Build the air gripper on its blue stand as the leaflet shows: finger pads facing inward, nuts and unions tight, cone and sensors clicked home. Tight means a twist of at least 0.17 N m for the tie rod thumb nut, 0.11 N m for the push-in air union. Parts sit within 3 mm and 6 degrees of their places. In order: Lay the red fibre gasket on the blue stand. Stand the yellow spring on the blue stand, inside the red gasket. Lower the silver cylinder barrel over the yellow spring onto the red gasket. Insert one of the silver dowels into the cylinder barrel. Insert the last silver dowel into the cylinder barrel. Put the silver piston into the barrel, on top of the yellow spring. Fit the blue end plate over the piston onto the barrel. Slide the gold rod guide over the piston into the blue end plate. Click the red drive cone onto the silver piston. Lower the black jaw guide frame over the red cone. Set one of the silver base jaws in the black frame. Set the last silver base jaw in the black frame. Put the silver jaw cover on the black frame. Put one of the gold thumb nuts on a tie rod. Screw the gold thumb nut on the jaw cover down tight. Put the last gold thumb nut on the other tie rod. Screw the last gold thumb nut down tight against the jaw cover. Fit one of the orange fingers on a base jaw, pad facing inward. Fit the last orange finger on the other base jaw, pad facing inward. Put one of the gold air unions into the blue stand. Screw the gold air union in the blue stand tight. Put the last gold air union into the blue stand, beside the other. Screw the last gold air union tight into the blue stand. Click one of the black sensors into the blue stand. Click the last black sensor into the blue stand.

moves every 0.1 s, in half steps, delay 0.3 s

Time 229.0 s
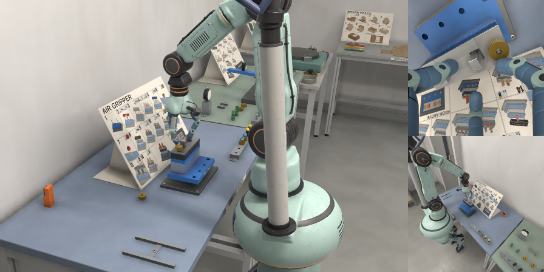C524 R486650582502600506402503482047t500469647i529517647m474515647e545536544

R498504470492470503500t500503499i496498499m504498499
R499510478494478500500t500507498i491495497m508495497
R499518488498488500500t500498501i502501502m496502502
R500522496
R500520498
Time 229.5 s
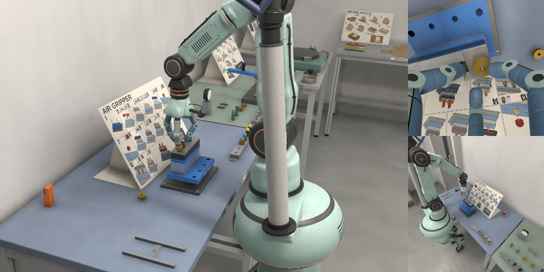C524 R486651574500600501410501457030t500476645i521512645m481511645e547535543

R500514500
hold
Rt500499500
Rt500504500i495497500m505497500
hold
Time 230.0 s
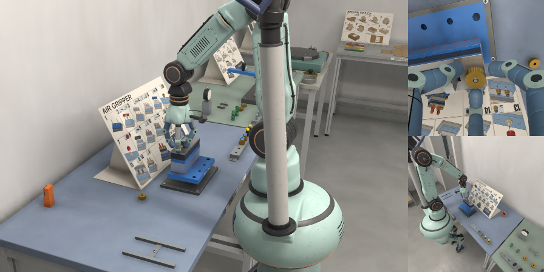C524 R486656572500600501412501452035t500475646i522513647m478513647e544536544

Rt500505500i495497499m505497499
Rt500504500i495497499m505497499
Rt500504500i495497500m505497500
Rt500504500m500501500
Rt500502499i497498498m503498498
